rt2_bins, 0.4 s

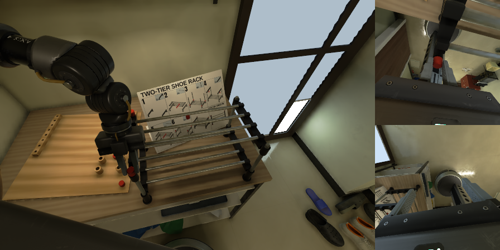R 382 -420 394, 0 0 -100, -84 -54 0, 110. L 298 221 266, -37 -17 -91, 42 -91 0, 22. Head 13 49. Camera 126 17 706, 64 14 -76, 22 -98 0

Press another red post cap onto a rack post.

0 128 128 128 128 128 128 0 128 128 121 128 128 128 255 128 128
